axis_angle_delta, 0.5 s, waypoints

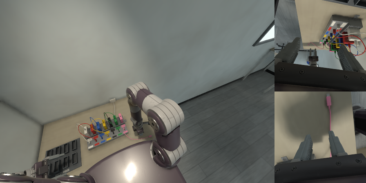R 282 -171 74, -5 -12 -99, -99 10 3, 42. L 246 343 192, 16 -67 -73, 99 8 13, 94. Base. Camera 13 -29 914, 61 -26 -75, -39 -92 0

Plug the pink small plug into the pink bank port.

right position: -4.5 -4.7 -1.7; rotation: -0.99 0.07 -0.08 36.6
left position: 0.1 0.0 0.0
base: 0.0 0.0 0.0
